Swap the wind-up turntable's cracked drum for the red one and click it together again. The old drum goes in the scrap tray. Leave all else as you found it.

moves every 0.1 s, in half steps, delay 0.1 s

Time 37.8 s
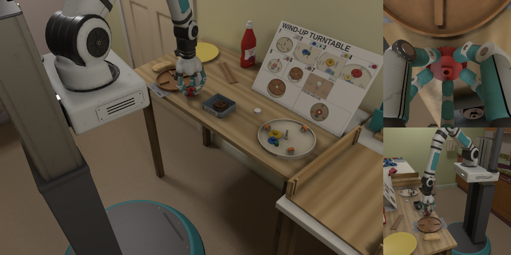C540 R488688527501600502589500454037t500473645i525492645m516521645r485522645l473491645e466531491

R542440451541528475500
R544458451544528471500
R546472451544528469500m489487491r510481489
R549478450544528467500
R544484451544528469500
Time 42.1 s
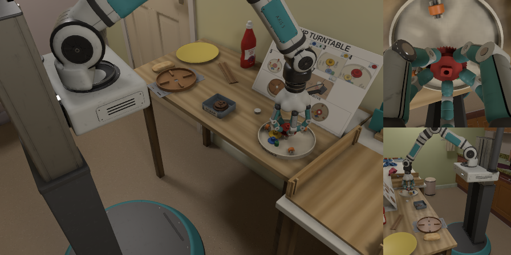C540 R567682454500600500437500422037t500473645i525492645m515521644r484522645l473491645e504540444

R498510500
R498510500
R498510500
R498510500
R498508500
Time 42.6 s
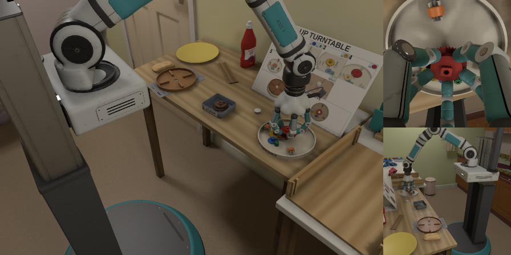C540 R567686454500600500437500422037t500473645i525492646m515521644r484522646l473491645e506542444

R498510498
R498510498
R498508500
R500502500i483506491m490487492l520509489
R500500500
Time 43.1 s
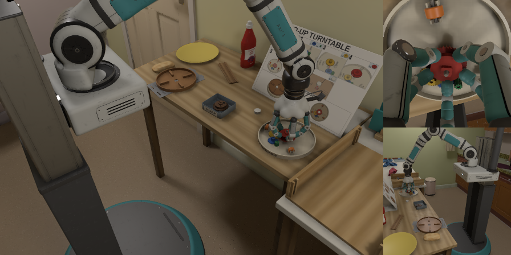C540 R567689454500600500437500422037t500473645i525492646m515521644r484522646l473491645e507544444

hold
hold
Rt499512494i484505492m491488493r509482490l518508491
Rt500506497i493502497m496495497r504491496l509504496
Rt500499500i500500501m500500501r500500501l500500501
Ri501500500m500501500r500501500l499500500
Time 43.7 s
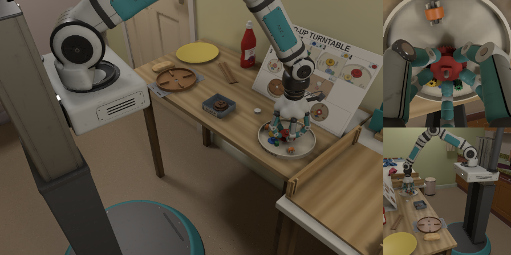C540 R567689454500600500437500422038t500473645i526492646m515521645r484523646l473491646e507544444

Rt500499500
Ri501500499m500500499r500500499l500500499
Rt500498499i502499499m501501499r499501499l499500499
Rt500495500i506498500m503504500r496504500l495499500
Rt500494500i507498500m505506501r495505500l494498500
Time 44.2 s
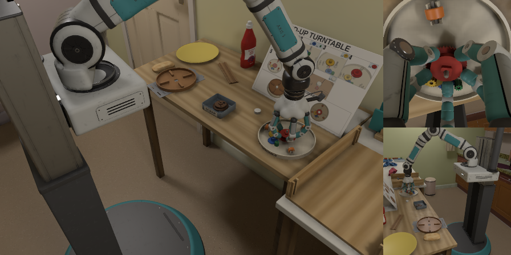C540 R567689454500600500437500422043t500470645i528491645m517523644r483525646l471490646e507544444

Rt500495501i505498501m504505502r496504501
Rl498499501
Rt500499501
hold
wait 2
R498470500t500497500i503499500m502503500r499502500l498499500
